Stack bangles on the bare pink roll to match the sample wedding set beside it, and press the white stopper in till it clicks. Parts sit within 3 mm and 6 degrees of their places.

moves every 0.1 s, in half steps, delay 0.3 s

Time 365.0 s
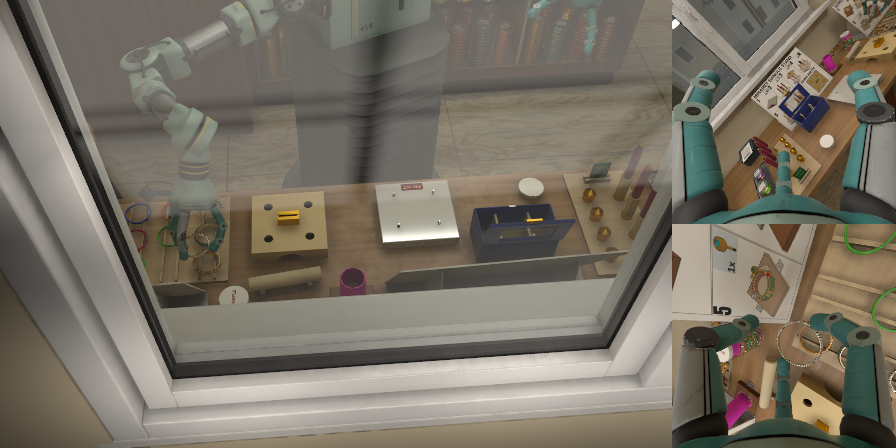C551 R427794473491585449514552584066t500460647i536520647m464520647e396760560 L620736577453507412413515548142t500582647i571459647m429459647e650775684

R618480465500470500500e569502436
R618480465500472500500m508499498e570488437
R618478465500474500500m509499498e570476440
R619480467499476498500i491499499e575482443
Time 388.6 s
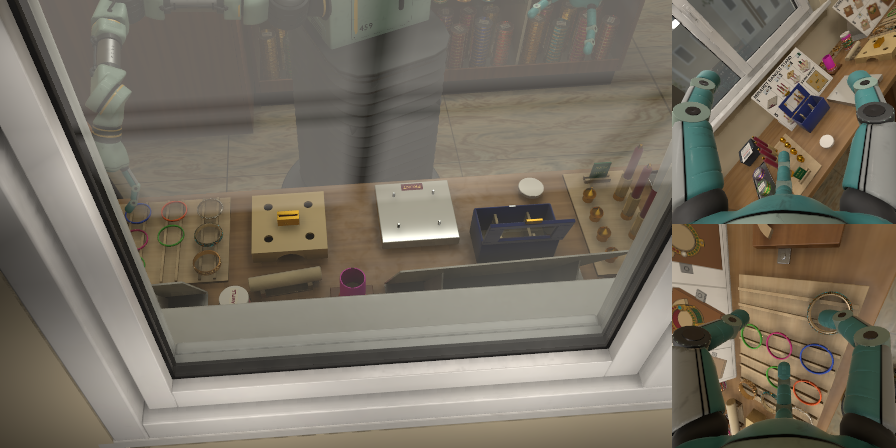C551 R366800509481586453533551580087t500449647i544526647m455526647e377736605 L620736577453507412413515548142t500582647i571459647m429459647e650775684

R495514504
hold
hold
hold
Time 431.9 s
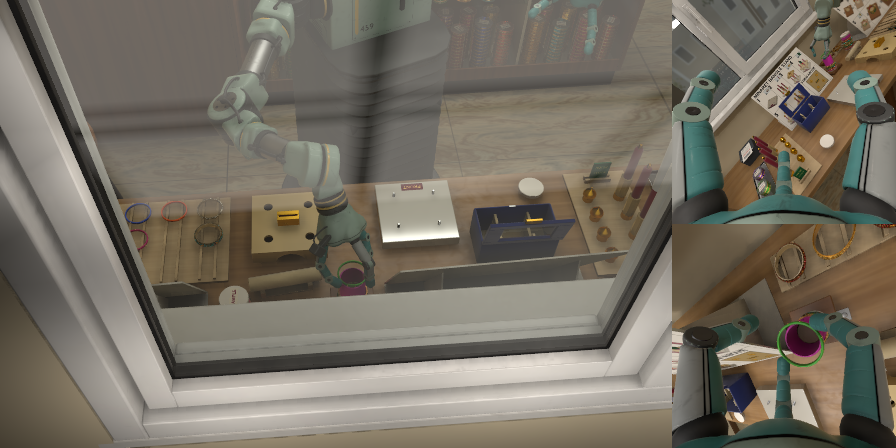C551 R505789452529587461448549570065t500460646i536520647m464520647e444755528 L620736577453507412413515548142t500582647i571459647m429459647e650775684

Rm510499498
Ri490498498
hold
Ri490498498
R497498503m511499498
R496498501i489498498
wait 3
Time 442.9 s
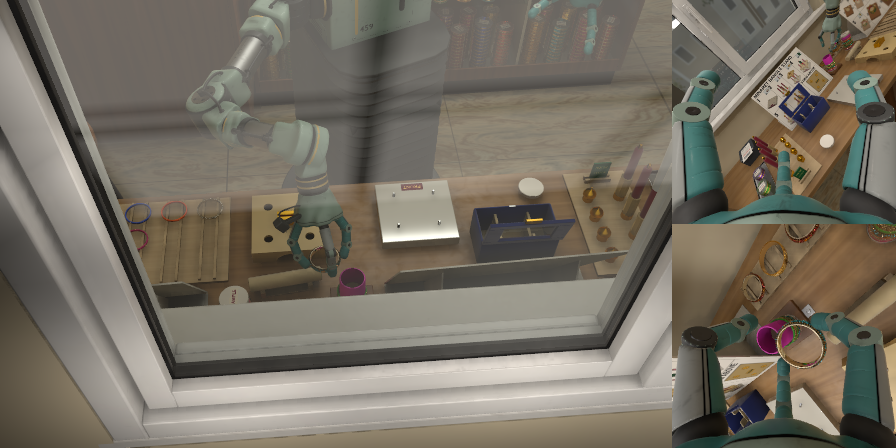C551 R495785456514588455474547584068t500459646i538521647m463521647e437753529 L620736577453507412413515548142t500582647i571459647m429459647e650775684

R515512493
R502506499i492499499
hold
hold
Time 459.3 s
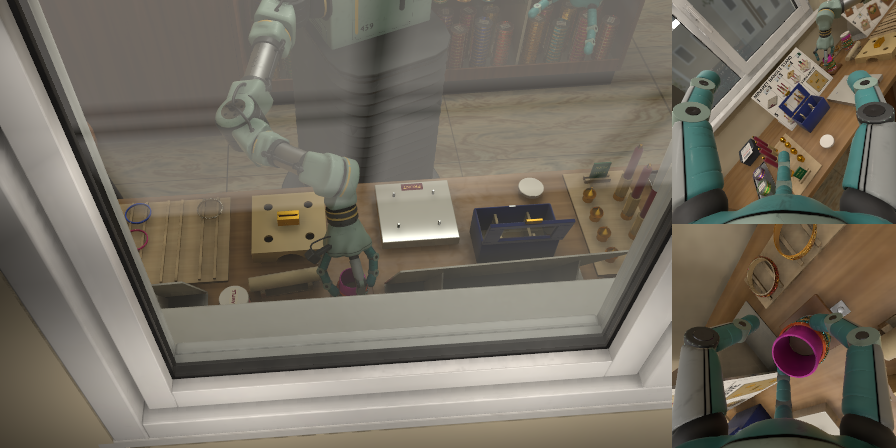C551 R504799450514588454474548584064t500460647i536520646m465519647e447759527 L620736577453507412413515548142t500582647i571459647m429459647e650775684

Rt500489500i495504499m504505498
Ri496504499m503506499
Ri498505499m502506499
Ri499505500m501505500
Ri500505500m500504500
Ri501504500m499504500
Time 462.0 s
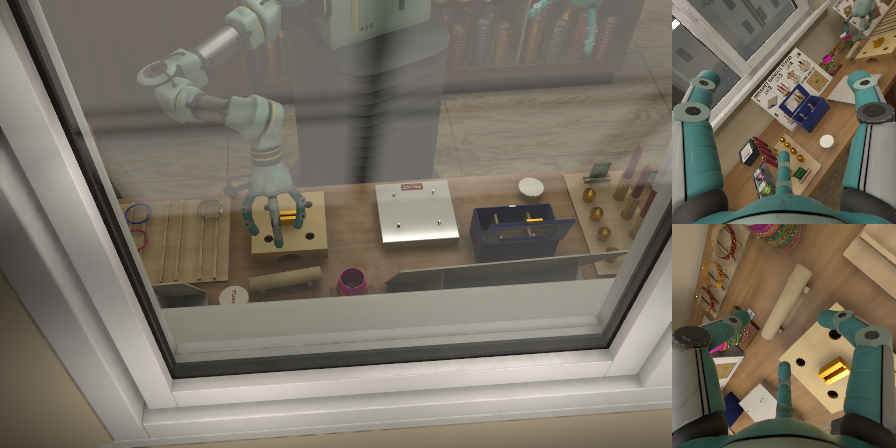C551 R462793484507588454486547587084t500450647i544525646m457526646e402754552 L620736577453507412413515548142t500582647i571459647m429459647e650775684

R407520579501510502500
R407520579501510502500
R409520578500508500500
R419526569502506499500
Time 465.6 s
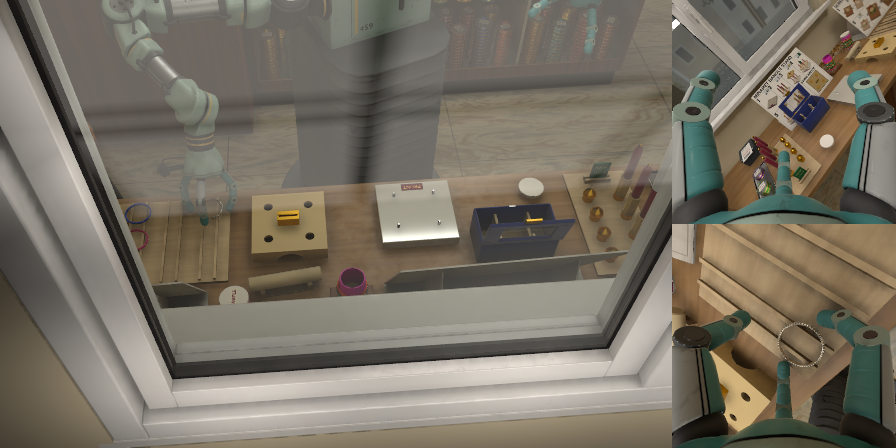C551 R422815515500589455499545589081t500452647i543524647m458524647e379740593 L620736577453507412413515548142t500582647i571459647m429459647e650775683

Rm505498500
Rt500504499i494497499m506498499
R501500502t500513497i484491496m517492496
R501496502t500520494i474486491m526486491
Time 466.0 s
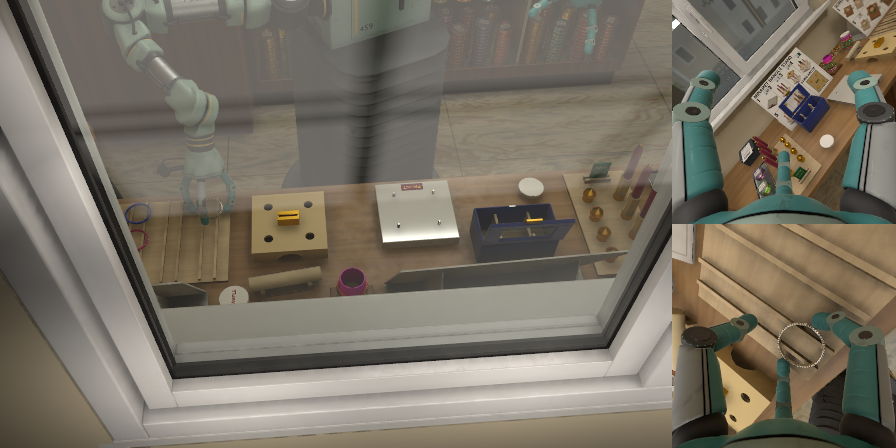C551 R422815515501589455499545589068t500459647i537521646m463520647e379740593 L620736577453507412413515548142t500582647i571459647m429459647e650775683

R501480502t500497501i498502501m501501501
R502458499i500504501
R520436486i499508501m499506501
R541428468i498505500m502505500
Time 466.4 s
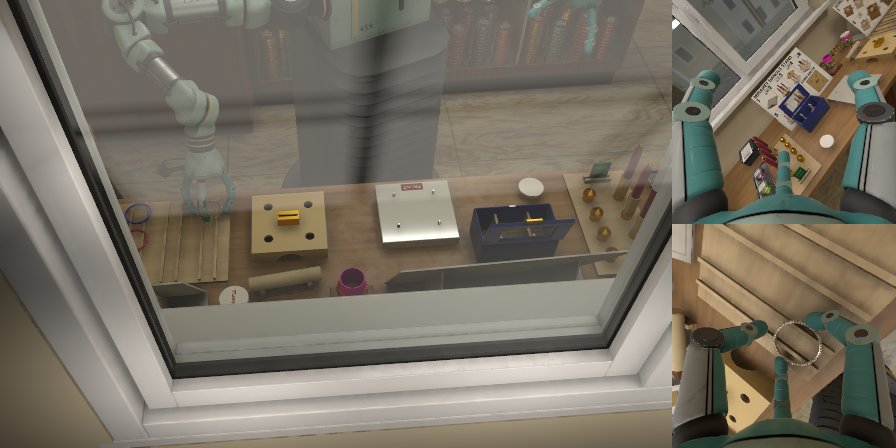C551 R422815515501589455499545589052t500473643i535514645m465513646e379740593 L620736577453507412413515548142t500582647i571459647m429459647e650775684

R566438448500496500500
R579456435500494500500i497502500m504503499
R588470430500492500500i497500500
R589474429500490500500i496499500m504500499
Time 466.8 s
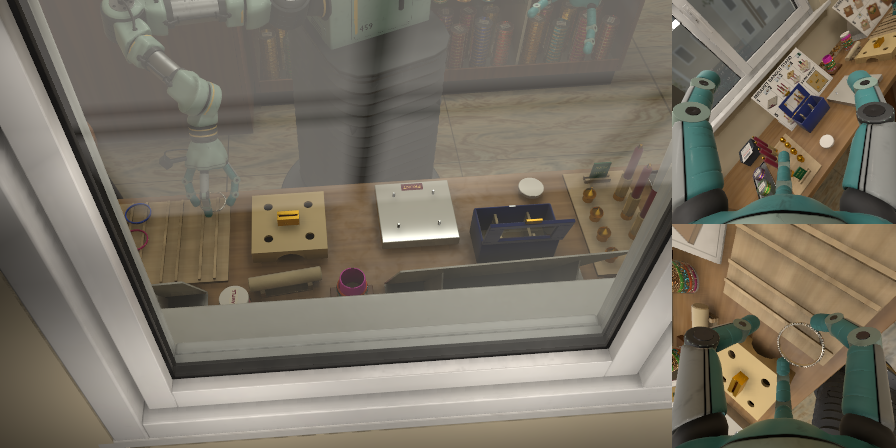C551 R427804511501589454499546589067t500461647i536522647m463521647e380740591 L620736577453507412413515548142t500582647i571459647m429459647e650775684

R589474429500488500500m504498500
R589472429498488501500i495498500m505498500e565538397
R589472429498488501500i495497500m505497500e570528403
R589472429498488501500i495497499e578520407
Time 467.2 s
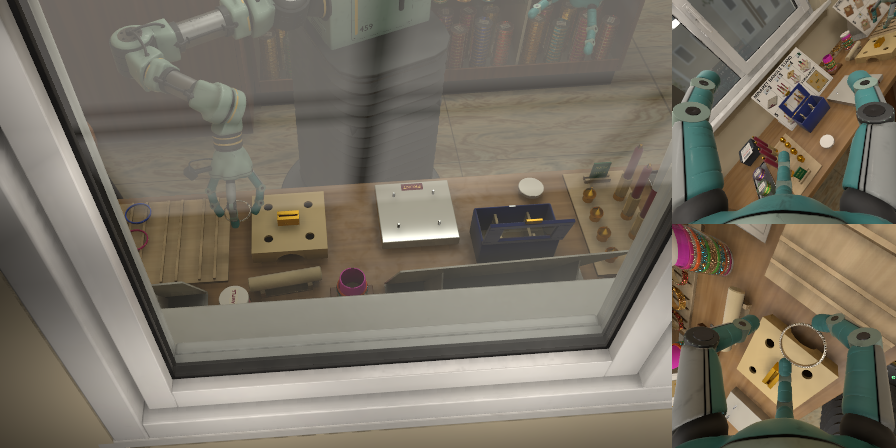C551 R445798496504589455492545589067t500460647i536523647m464523647e389750568 L620736577453507412413515548142t500582647i571459647m429459647e650775684

R589474429500486500500e577512415
R589474429499486498500i494498499m506498499e586510419
R589472429497488500500m506498499e587506426
R589472429497488500500e590496430
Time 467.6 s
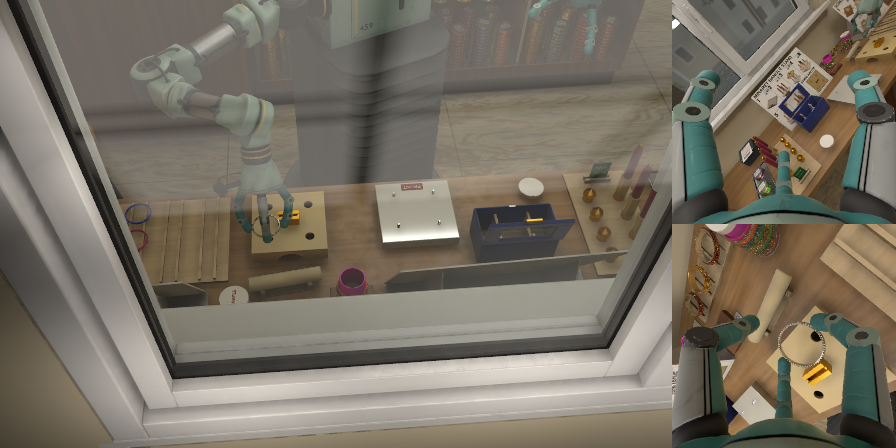C551 R463794482507589456485545588066t500460647i536520647m464521647e404754550 L620736577453507412413515548142t500582647i571459647m429459647e650775684

R588474430498488501500i494498499m507498499e593490436
R588474430500490500500e600490441
R590478430499492498500i493498498
R589482432499492498500
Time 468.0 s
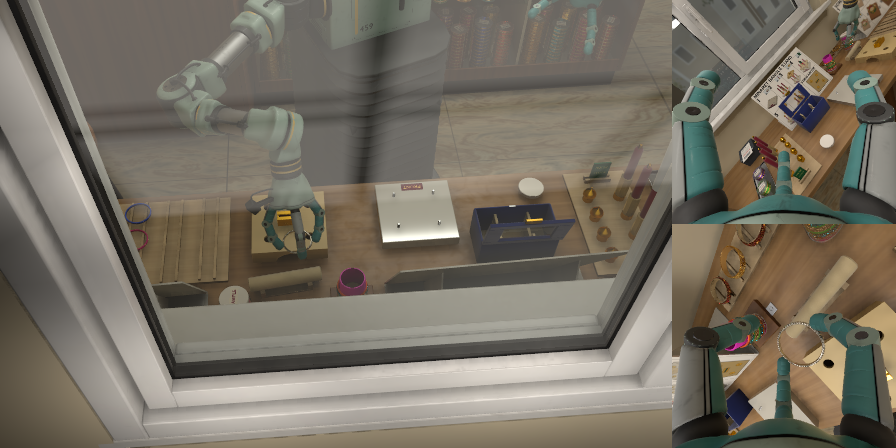C551 R480789469511589456478545586065t500460647i536520647m464520647e420754537 L620736577453507412413515548142t500582647i571459647m429459647e650775684

R581494438m508498498
R568502450i493500499
R545510467
R523514483i492500499
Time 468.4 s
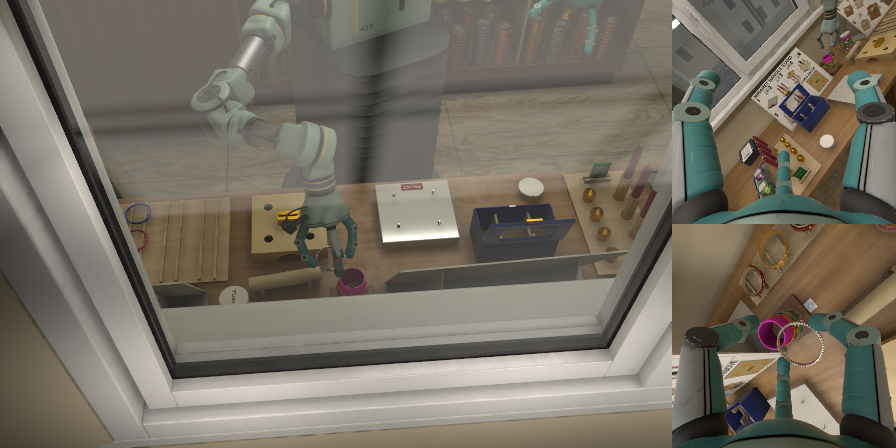C551 R495786457513589457474545586065t500460647i536519646m464520647e435752530 L620736577453507412413515548142t500582647i571459647m429459647e650775684

R506510495m508499499
Ri491500499
hold
Ri491499499m509500499
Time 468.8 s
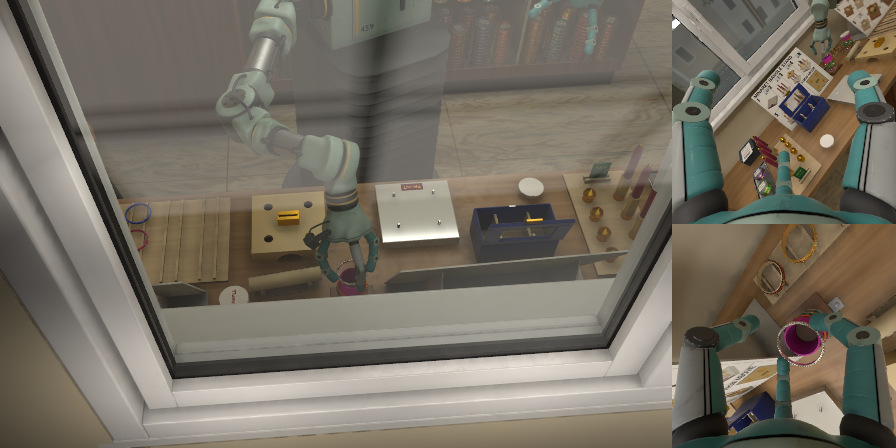C551 R504789451513589457473545585065t500460647i536520646m464519646e448752526 L620736577453507412413515548142t500582647i571459647m429459647e650775684

hold
hold
Ri490498498
R497498503m510499498
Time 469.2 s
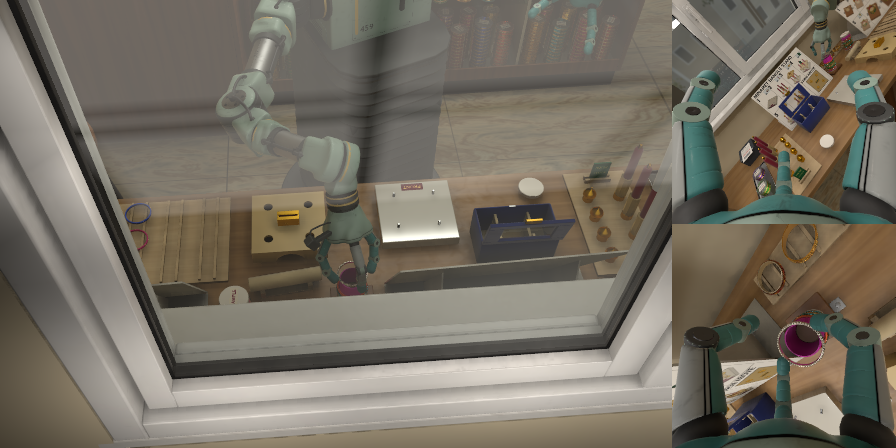C551 R504789451513589457473545585065t500460647i536521647m464520647e448752526 L620736577453507412413515548142t500582647i571459647m429459647e650775684

hold
R497498503
Ri490498499
Ri489498499
hold
Rm511499498
hold
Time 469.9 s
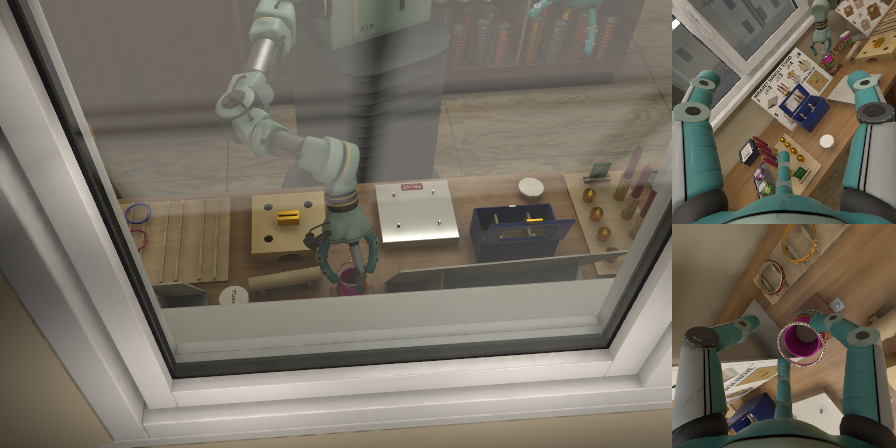C551 R503789451514589457473545585065t500460647i536521647m464520647e448752526 L620736577453507412413515548142t500582647i571459647m429459647e650775684

R498504501i489497498
R499510498
R499516498i488497497
R500518500m511498498
R498524501
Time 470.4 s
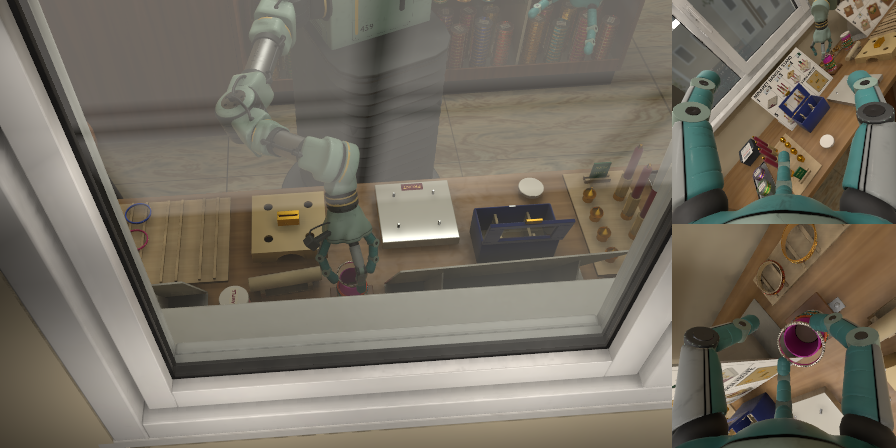C551 R503790451513589457473545585065t500460647i536520647m465520647e448753526 L620736577453507412413515548142t500582647i571459647m429459647e650775684

R498530501m512498498
R498528501
R498522501
Ri488499498
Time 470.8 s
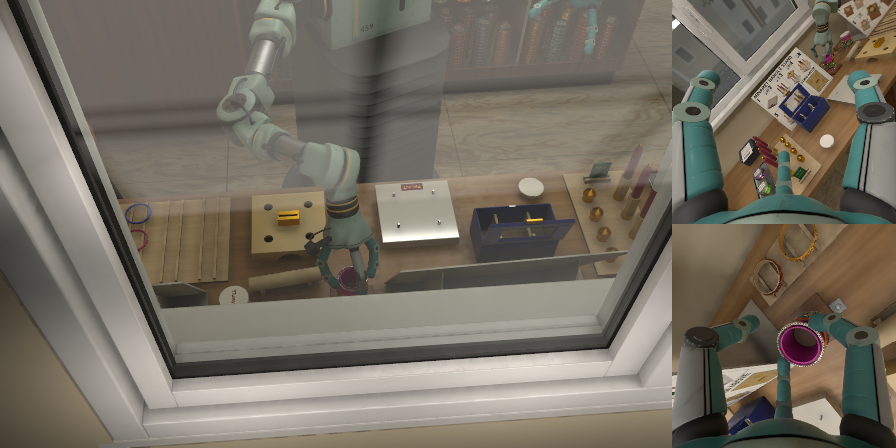C551 R504794451513589457473545585064t500460647i535519647m464520647e448756527 L620736577453507412413515548142t500582647i571459647m429459647e650775684

hold
Ri487499497m513498497
hold
R498500501
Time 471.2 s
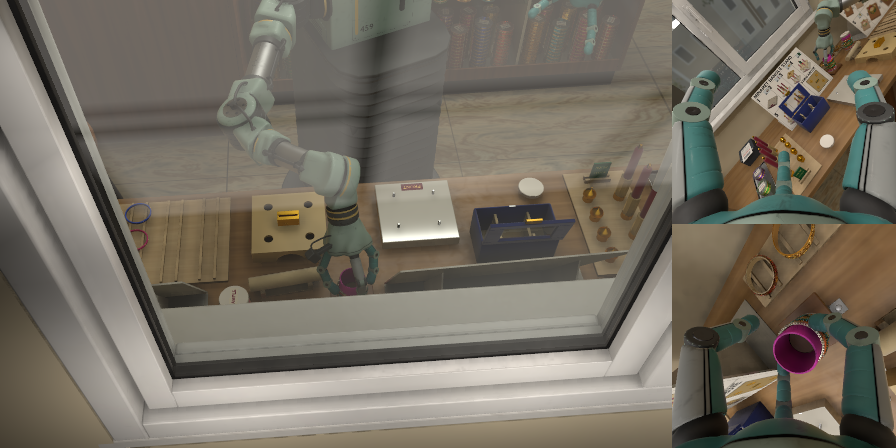C551 R504798451513589457473545585064t500460647i535519647m464520647e448758527 L620736577453507412413515548142t500582647i571459647m429459647e650775684

Rm513498498
Ri487500498
Rm514498498
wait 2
R498500501t500495500i490502498m510501498
Rt500489500i496506499m504505499
Ri498507499m502506499
Rt500494500i499507499m501506499
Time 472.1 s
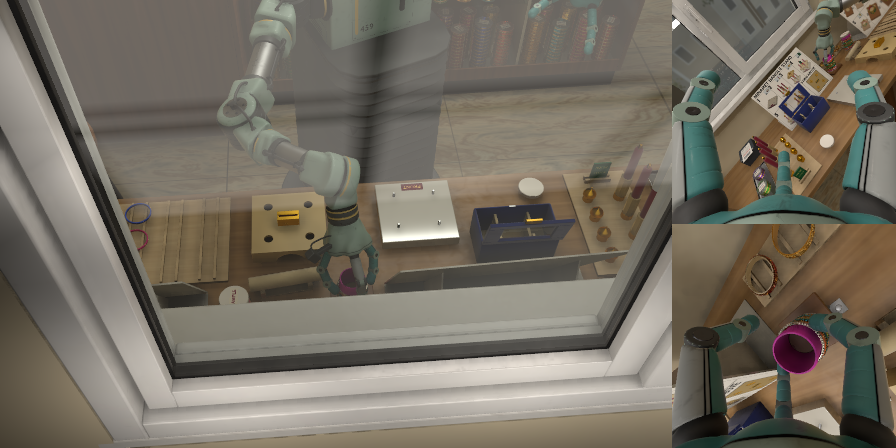C551 R504798451513589457473545585064t500460647i535520646m465520647e448758527 L620736577453507412413515548142t500582647i571459647m429459647e650775684

Ri500506500m500505500
Ri501505500m499505500
Ri502503500m498504500
Ri502503500m497503500
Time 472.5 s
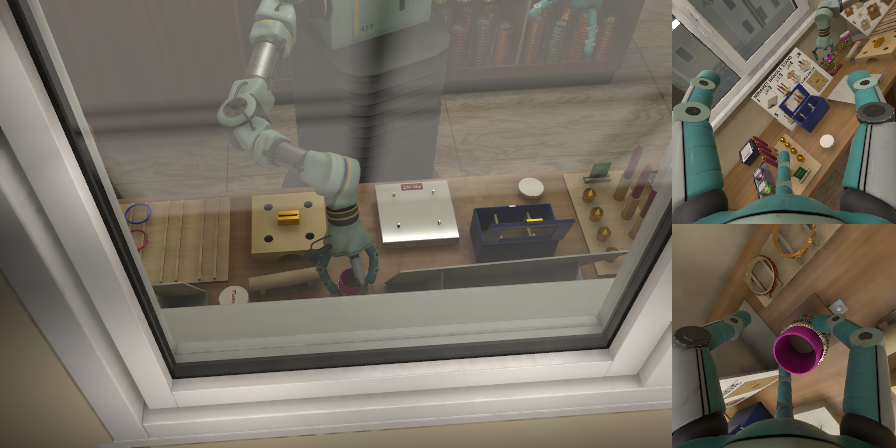C551 R504798450513589457473545585076t500450647i537525646m463524646e448758527 L620736577453507412413515548142t500582647i571459647m429459647e650775684

Ri502502500m496500500
Ri504497501m495498501
R498494501i504496501
R498476501m498498500
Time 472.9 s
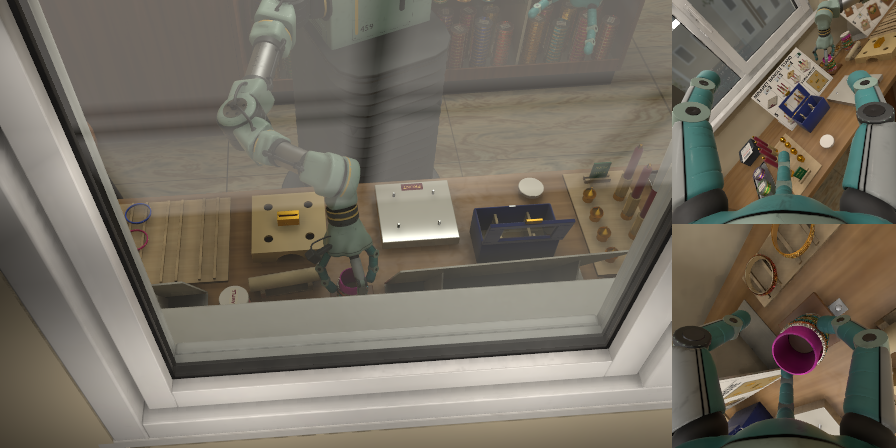C551 R504799451513589457473545585082t500450647i539529646m461528646e448758527 L620736577453507412413515548142t500582647i571459647m429459647e650775684

R495456504m499499500
R477434510
R452428518500502500500
R420450529500504500500
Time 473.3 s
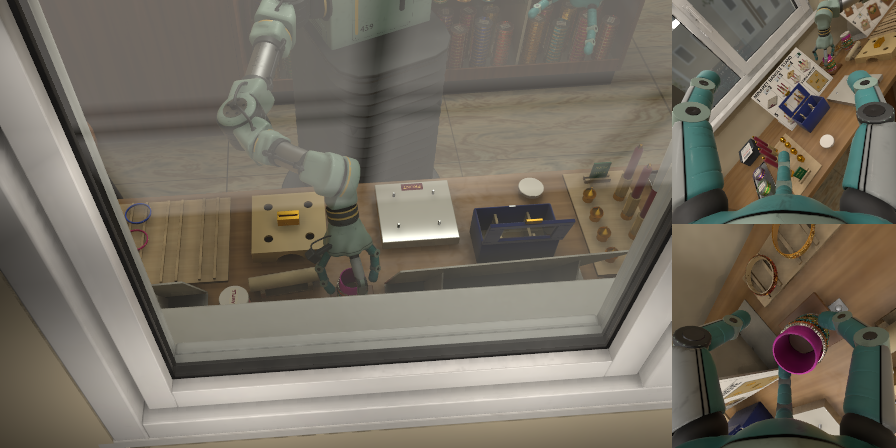C551 R504797451513589457473545585084t500450647i543526647m457526647e448757527 L620736577453507412413515548142t500582647i571459647m429459647e650775684

R398480537500506500500
R385504544497508500500
R385510544497510500500
R385514544500512500500
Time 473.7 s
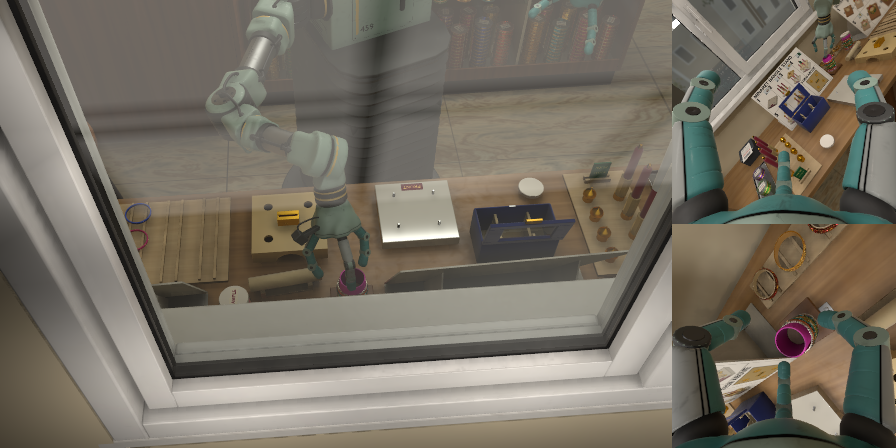C551 R494786454513589456475546585084t500450647i543526647m457525647e436751530 L620736577453507412413515548142t500582647i571459647m429459647e650775684

R386514542500512500500
R386514545500512500500
R386514545499512498500
R386514545499514498500
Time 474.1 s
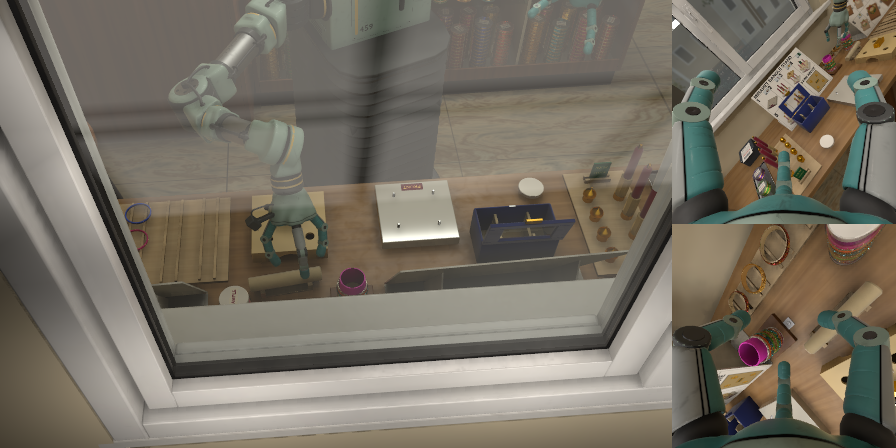C551 R474788461510588454480547586084t500450647i543526647m457525647e421753537 L620736577453507412413515548142t500582647i571459647m429459647e650775684

R385516544497514500500
R386514542498514501500
R387514544498514501500
R387514544497514500500
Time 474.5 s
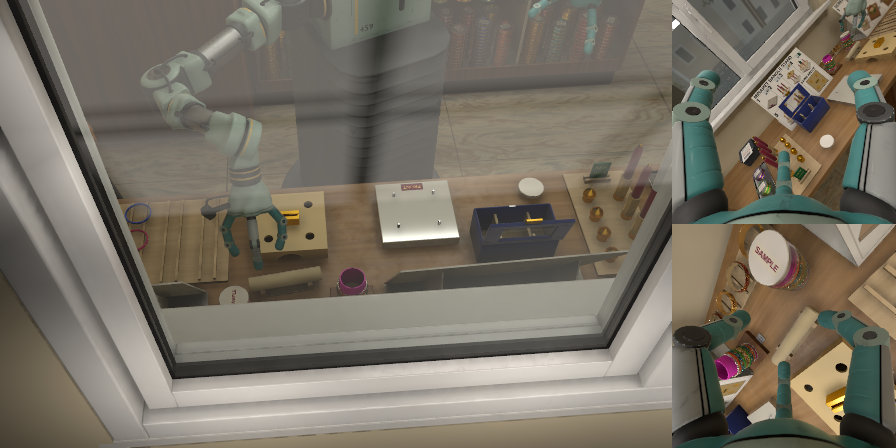C551 R450791469506588453488548587084t500450647i543526647m457525647e401753553 L620736577453507412413515548142t500582647i571459647m429459647e650775684

R386516545497514500500
R386514545499512498500
R386514545500512500500
R385514544500512500500
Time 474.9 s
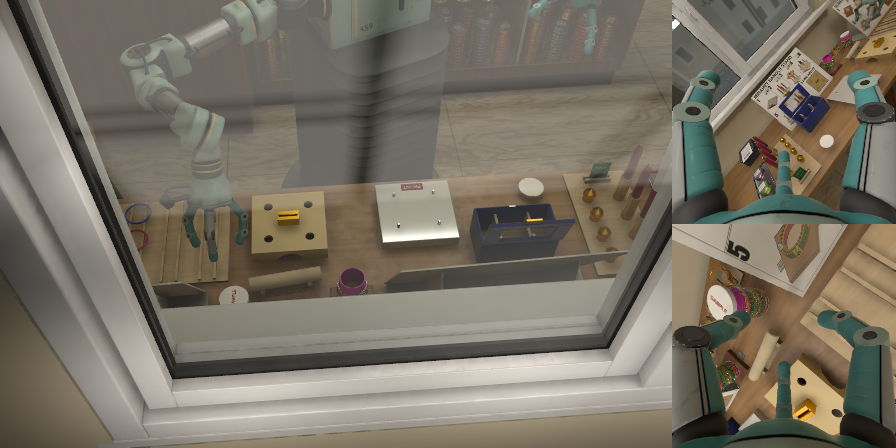C551 R431794476502587451495549587084t500450647i543526647m457525647e392751564 L620736577453507412413515548142t500582647i571459647m429459647e650775684

R387514544497510500500
R387514544497510500500
R390516544497508500500
R402522539500506500500
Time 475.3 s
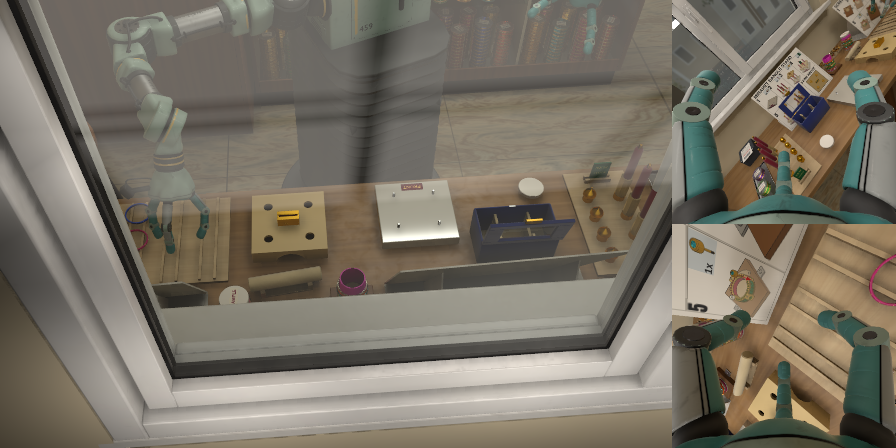C551 R406798485498587450503550587084t500450647i543526647m457525647e382743582 L620736577453507412413515548142t500582647i571459647m429459647e650775684

R420530532500504500500
R449532520
R475528511
R494516505
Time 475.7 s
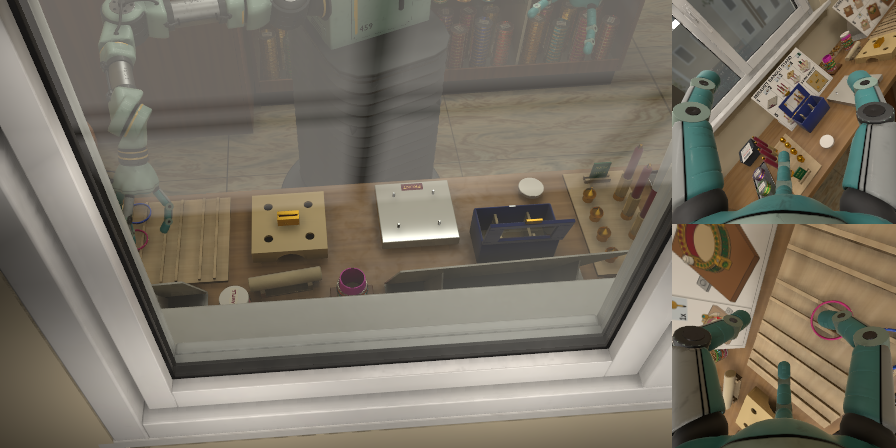C551 R388801491496586449507551586084t500450647i543526647m457525647e380740590 L620736577453507412413515548142t500582647i571459647m429459647e650775684

hold
hold
hold
hold
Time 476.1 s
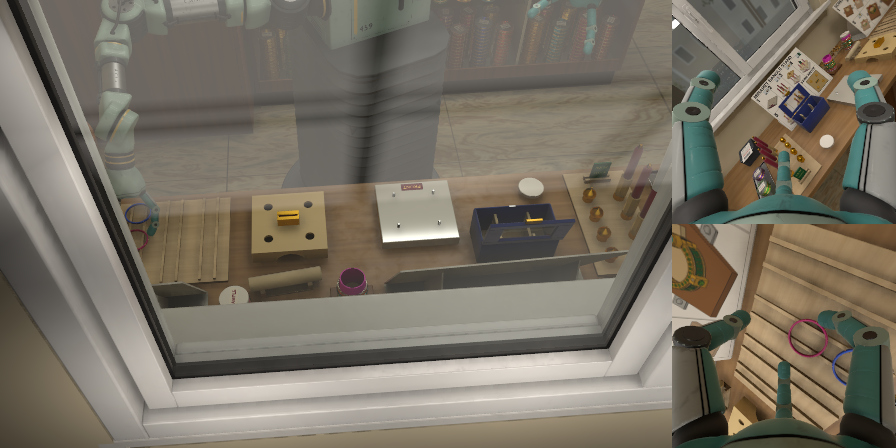C551 R381807493496586449508551586084t500450647i543526647m457525647e379739591 L620736577453507412413515548142t500582647i571459647m429459647e650775684

hold
R501496502
R501494502
hold
R501496502
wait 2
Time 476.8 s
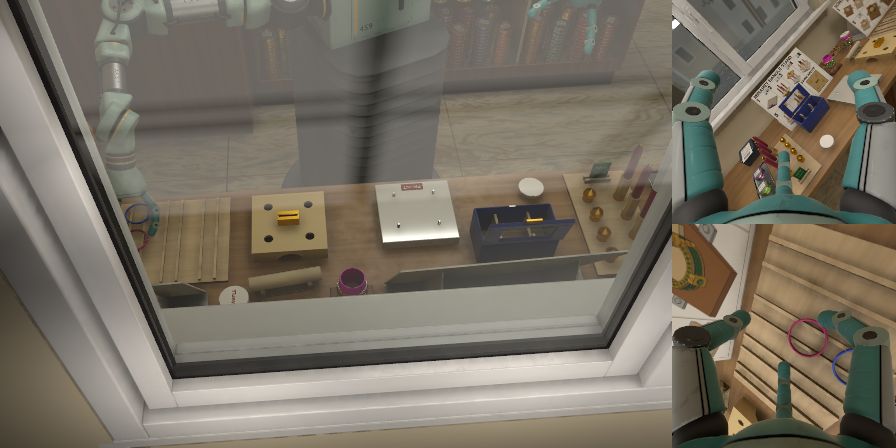C551 R382807493495586449508551586084t500450647i543526647m457525647e379739591 L620736577453507412413515548142t500582647i571459647m429459647e650775684

R501508502
R501518502
R501528502
R501532502
R501530502
R501520502
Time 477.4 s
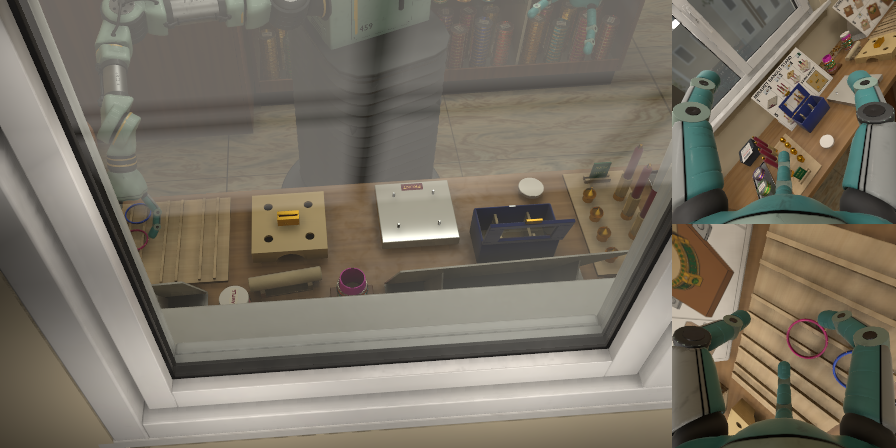C551 R382810493495586449508551586084t500450647i543526647m457525647e380740591 L620736577453507412413515548142t500582647i571459647m429459647e650775684

R500510503
hold
hold
Ri501501500
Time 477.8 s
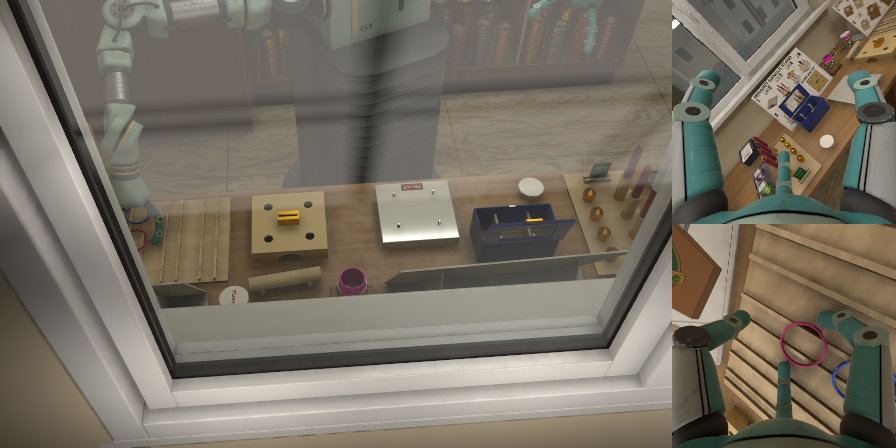C551 R382814493495586449508551586084t500450647i543525647m456525647e380741589 L620736577453507412413515548142t500582647i571459647m429459647e650775684

hold
Rt500504500i496499500m504499500
Rt500510500i495498500m505498500
Rt500505500
Rt500505500i495498500m505498500
Rt500503500i495498500m505498500
Rm505498500
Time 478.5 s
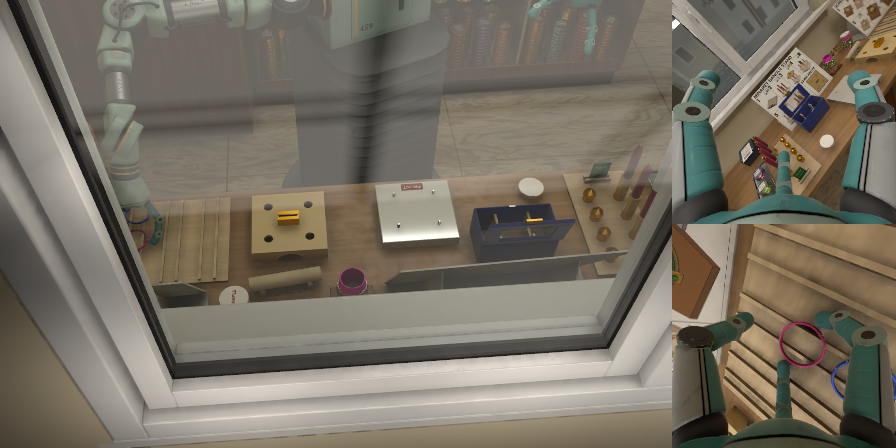C551 R382815493495586449508551586074t500457647i540522646m460522646e380741589 L620736577453507412413515548142t500582647i571459647m429459647e650775684

Rt500504499i495498499m505498499
Rt500511497i485492496m515492496
R501494502t500518495i476487492m524487492
R501476502t500497501i498501501m502501501
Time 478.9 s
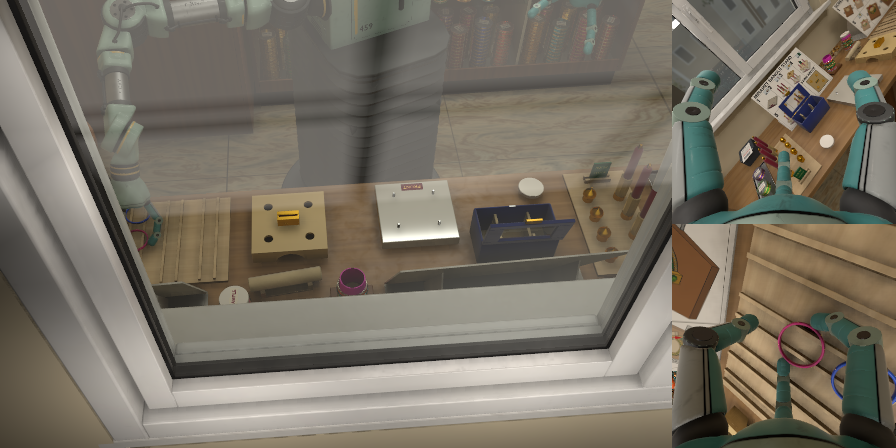C551 R382815493495586450508551586067t500460647i537520647m463521647e380741589 L620736577453507412413515548142t500582647i571459647m429459647e650775684

R504456502i499504501e498498507
R526438494i500505501m500505501e500498503
R554430483i498504500m503504500e502504490
R583442471500498500500i497503500
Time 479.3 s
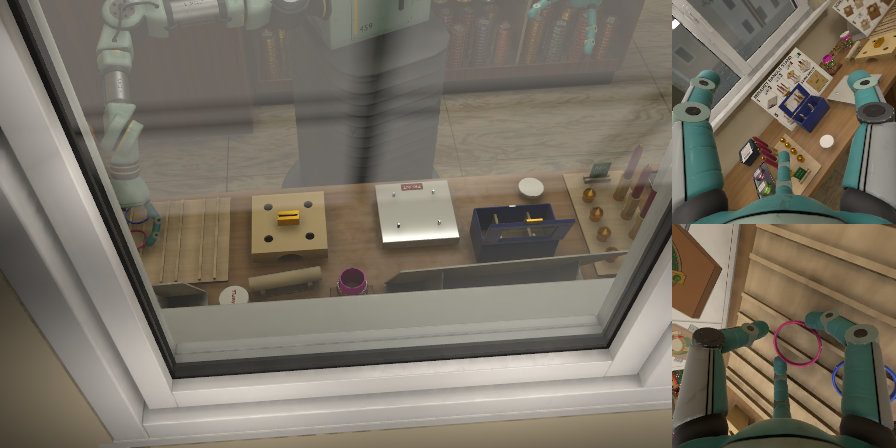C551 R382812493495586449508551586062t500464646i537518647m463518647e380740590 L620736577453507412413515548142t500582647i571459647m429459647e650775684

R601458464500494500500i496503500m504502500
R609474462500492500500
R609478462500490500500i496500500m504500500
R609478462500490500500i495499499m505499499
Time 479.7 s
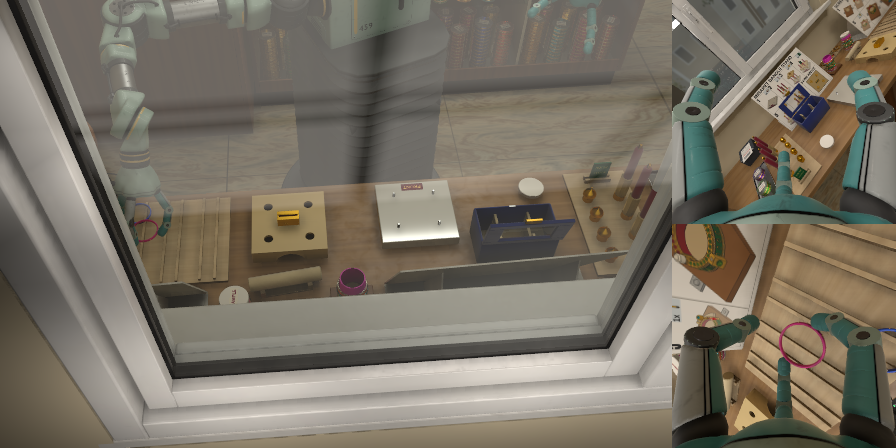C551 R393802489496586449507551586067t500460647i537522647m463522647e380741588 L620736577453507412413515548142t500582647i571459647m429459647e650775684

R609478462500488500500i495498499
R611478460500486500500m506498499
R611478460500486500500i494498499
R612478462500486500500i494498499m506498499
